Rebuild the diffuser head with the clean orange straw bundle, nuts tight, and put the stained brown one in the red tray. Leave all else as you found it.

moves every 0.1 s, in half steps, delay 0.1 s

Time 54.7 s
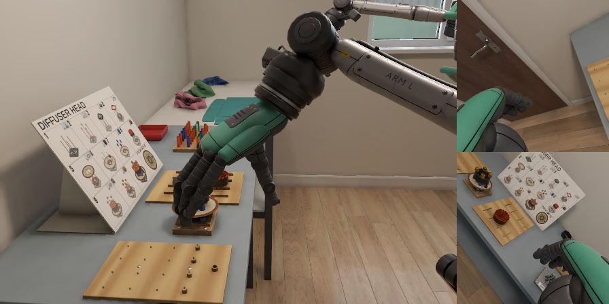C520 R560547551500600499403500477096t515488623i521606624m504606625r487607622l472604602e653509516 L498558363500600500597500524096t515512623i521394624m504394625r487393622l472396602e584535315

hold
B501497498
B503490494
B507480488
B510469482
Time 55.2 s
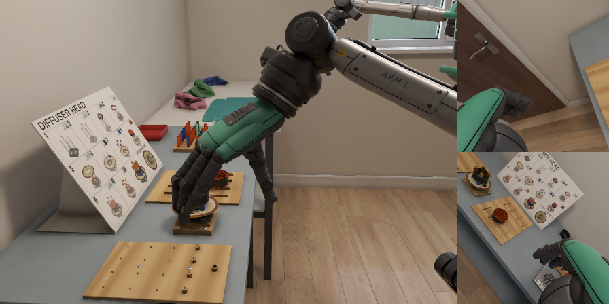C520 R561546554499600500402499478096t515488623i521606624m504606625r487607622l472604602e653509519 L496558367500600501597500522096t515512623i521394624m504394625r487393622l472396602e580535319

B513459477
B515450472
B517444468
B518440465
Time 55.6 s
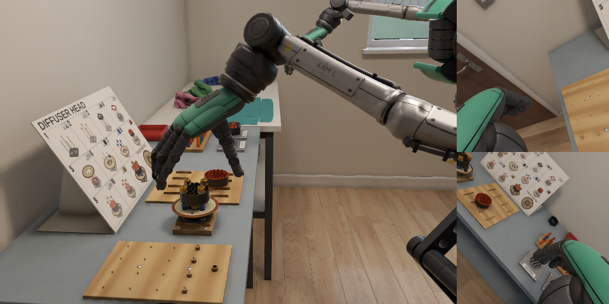C520 R563547579500600500401500486096t515488623i521606624m504606625r487607622l472604602e652509536 L483558398500600500599500515096t515512623i521394624m504394625r487393622l472396602e564535342

B519437464
B519435463
B519435463
B519437464
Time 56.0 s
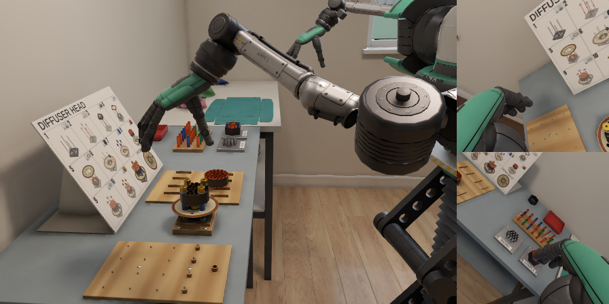C520 R569547611500600500400500497096t515488623i521606624m504606625r487607622l472604602e654509558 L471558439500600500600500504096t515512623i521394624m504394625r487393622l472396602e546535375

B518442466
B516448470
B513455474
B511464479
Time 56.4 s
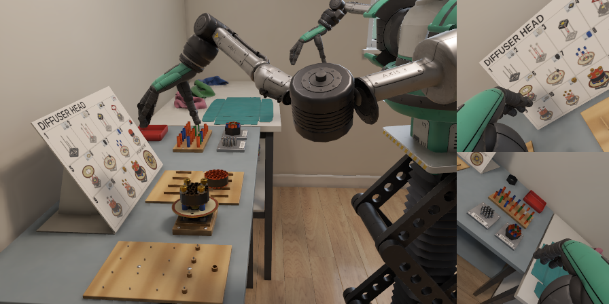C520 R577547638500600499400500505096t515488623i521606624m504606625r487607622l472604602e656509577 L464558475500600500600500495096t515512623i521394624m504394625r487393622l472396602e533535404

B508474484
B505484491
hold
hold
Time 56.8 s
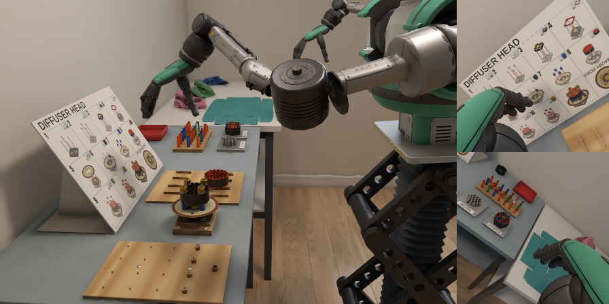C520 R580548647500600499400500509096t515488623i521606624m504606625r487607622l472604602e658509583 L462558488500600499600500492096t515512623i521394624m504394625r487393622l472396602e529535414

hold
hold
L500500503
hold
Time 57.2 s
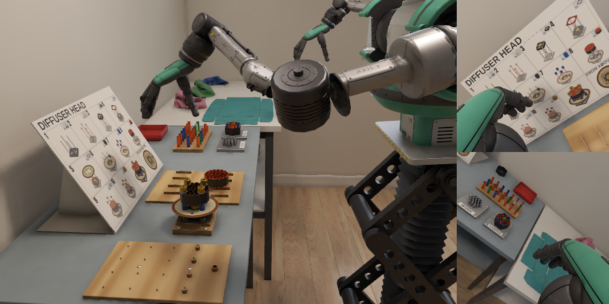C520 R580547645500600500400500508096t515488623i521606624m504606625r487607622l472604602e658509583 L463558486500600500600500492096t515512623i521394624m504394625r487393622l472396602e529535414

hold
hold
hold
hold
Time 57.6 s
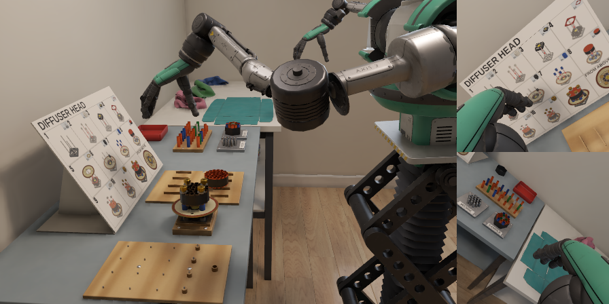C520 R580547646500600500400500509096t515488623i521606624m504606625r487607622l472604602e658509584 L463558487500600500600500492096t515512623i521394624m504394625r487393622l472396602e529535414

hold
hold
Li501500500r500513502l500503502
Li502500500m501500500r501546492l502524507
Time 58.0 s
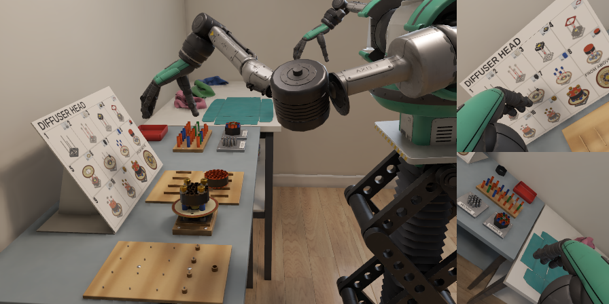C520 R580547646500600500400500508096t515488623i521606624m504606625r487607622l472604602e658509584 L463558487500600500600500492096t515512623i521394624m504394625r487395622l472396602e529535414

Lm502500500r502562468l506556494
Li502500500r502552450l507562465
Lr501522455l505540454
Lr501505476l502511463
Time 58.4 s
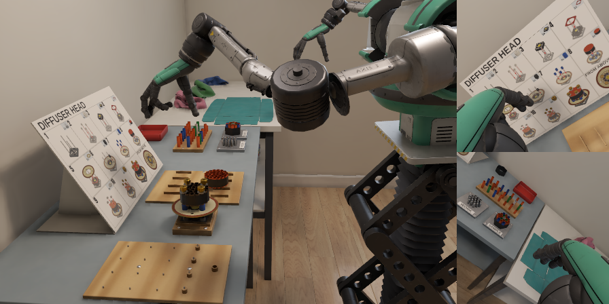C520 R580547646500600500400500508096t515488623i521606624m504606625r487607622l472604602e658509584 L463558487500600500600500492096t515512623i523395624m506394625r489459584l478459586e529535414

Ll500500487
Lr501500498l501500497
Rm500497500 Lr500500498l500500498
Ri498500500m500480498r500487501l500497502 Lr500500498l501500498
Ri496500500m500453483r500460494l502476507 Lr500500498
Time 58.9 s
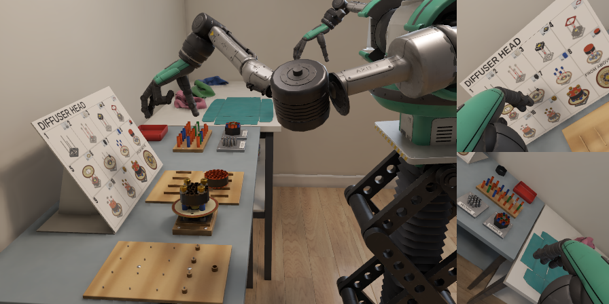C520 R580547646500600500400500508096t515488623i521606624m504606625r487607622l472604602e658509584 L463558487500600500600500492096t515512623i524395624m506394625r490460569l479462562e529535414

Ri495500500m502443459r502439468l506444494 Lr500500498l500500499
Ri496500500m502459454r503448450l507438465
Rm502483466r502474452l505460454 Ll500499499
Rr501494473l502489463
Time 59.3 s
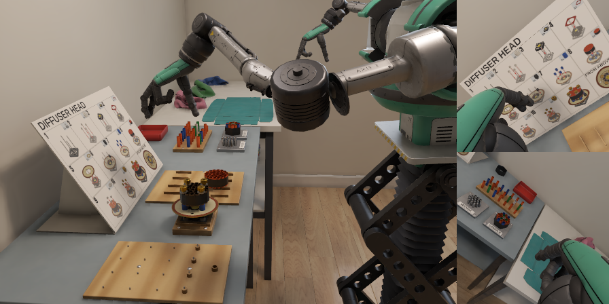C520 R580547646500600500400500509072t515488623i516605624m506545583r490542584l478541586e658509584 L463558487500600500600500492096t515512623i524395624m506394625r490460566l479462560e529535414

Rm500499495l500500487
Rt500501500i500495501r500500497l500501494 Lt500499500i500503501m500501500
R492500485t500506501i500489501m500500499 L508500481t500494501i500510501m500507500
R479500466497500500500t500512501i500485501 L520500454t500489501i500515501m500512500
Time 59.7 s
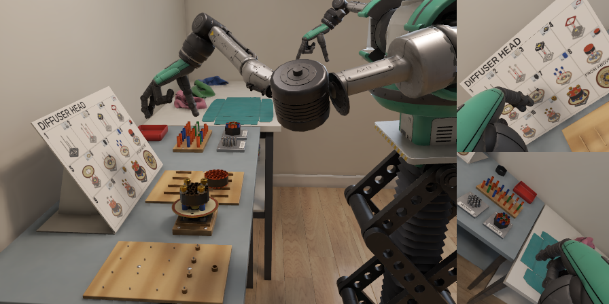C520 R580547646500600500400500509071t515488623i515604624m506543575r490540567l478538562e658509584 L463558487500600500600500492096t515512623i524395624m506394625r490460566l479461560e529535414

R470498451494500500500t500515501i500493500 L532500428t500486501i500512500m500512500
R467496446494500500500t500506500i500498500 L539502410500502500500t500487500i500510499m500512500
R464498443494500500500t500505501i500493501m500500499r500500499 L542518404t500488500i500511500m500512500
R462500442493500502500t500503500i500497500m501500500r501500500 L540540409500502497500t500487500i500512500m500512500
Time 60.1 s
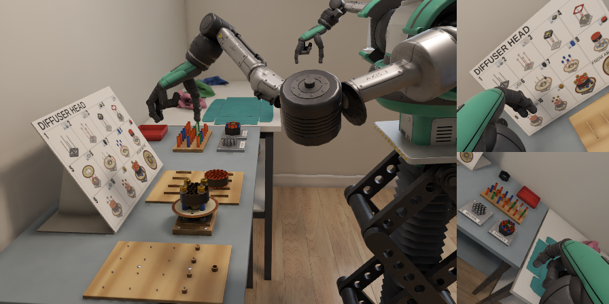C520 R574547635500600496400500508051t515502624i515592625m506544574r490540566l478539560e660508582 L470558471499600500600501491070t515496624i524412625m506409625r490460566l479461560e534540396

R459502437493500502500t500508500i500494500m500500499r500500499 L533564426t500486500i500511500m500512500e546526421
R457502433492500501500t500512500i500492500m500500497r500500497l501500498 L525582445t500490500i500505500m500510500e544526438
R451500428492500501500t500499500i500502500m500500501r500500501l501500500 L518582463t500497500i500504500m500505500e537524456
R448500422490500502500t500496500m500500501r500500501 L512570473t500498500m500503500
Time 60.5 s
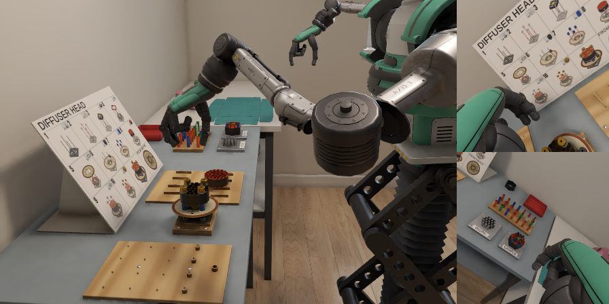C520 R566547622499600491400500509038t515510625i516583626m506544572r490540564l479539559e660507581 L476572457500600500600500491043t515482624i524424625m506423625r490460566l479461560e543545382

R443502415490500502500m500500502l500500501 L507542485t500498500i500503500r500500499
R441504411489500501500 Lt500501500i500501500r500499500
R437504405487500502500 L501502498t500499500i500499500
R435504398487500502500 Li500499500
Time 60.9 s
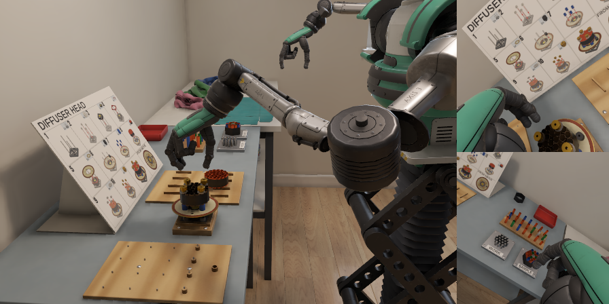C520 R556548606499599485400500509047t515505625i515589625m506544574r490540566l479539559e658505582 L478580455500600500600500491040t515481624i524426625m506425625r490460566l479461560e546547380

R430506391486500501500 Lt500499500
R428508387485500503500
R425510384485500503500 Lr500501500
R423512383485500503500
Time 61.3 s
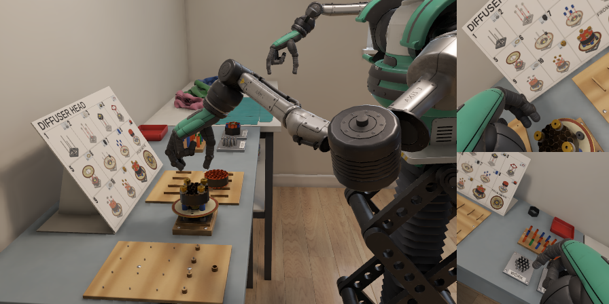C520 R540549580498597474400500509047t515504625i515589625m506544574r490540566l479539559e648502590 L478580455500600500600500491041t515481624i524425625m506425625r490459566l479461560e546547380

R422514379482500503500
R422514379482500503500
R422516379482502503500
R423520380481502504500
